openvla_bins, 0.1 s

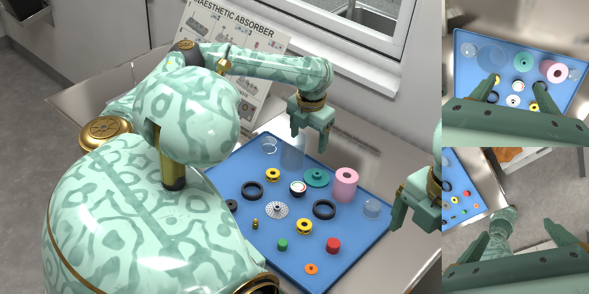R 311 154 785, 0 76 65, 55 55 -64, 110. L 220 -18 1312, 7 70 71, 70 47 -53, 76. Base. Camera 993, 0 -75 -66

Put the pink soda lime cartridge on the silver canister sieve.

128 128 128 128 128 128 255 144 137 124 125 125 130 176 128 128 128
